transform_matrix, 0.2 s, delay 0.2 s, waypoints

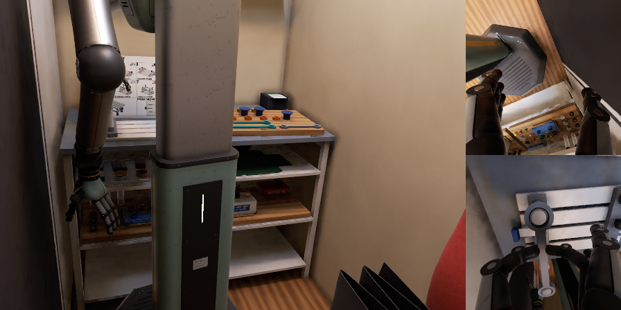R 561 83 978, -2 -7 -100, -20 -98 7, 8, tips 0 -15 129, 23 81 144, 0 11 130, -23 77 145. L 75 252 671, 0 2 -100, 66 75 1, 126, tips 0 76 145, 23 -74 147, 0 -74 147, -23 -74 147. Base. Camera -1014 407 1301, 81 -47 -35, -48 -87 6
right matrix: 0.980 -0.197 -0.017 0.561 -0.198 -0.978 -0.070 0.083 -0.002 0.072 -0.997 0.978; gripper: 0.008; thumb: 0.000 -0.015 0.129; index: 0.023 0.081 0.144; middle: 0.000 0.011 0.130; ring: -0.023 0.077 0.145
left matrix: -0.748 0.664 -0.003 0.075 0.664 0.748 0.022 0.252 0.017 0.014 -1.000 0.671; gripper: 0.126; thumb: 0.000 0.076 0.145; index: 0.023 -0.074 0.147; middle: 0.000 -0.074 0.147; ring: -0.023 -0.074 0.147
base: 0.000 0.000 0.000

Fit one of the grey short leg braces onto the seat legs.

right matrix: 0.980 -0.198 -0.020 0.561 -0.199 -0.977 -0.075 0.083 -0.005 0.078 -0.997 0.978; gripper: 0.000; thumb: 0.000 0.002 0.116; middle: 0.000 -0.013 0.114
left matrix: -0.747 0.665 -0.004 0.075 0.665 0.747 0.021 0.252 0.017 0.013 -1.000 0.671
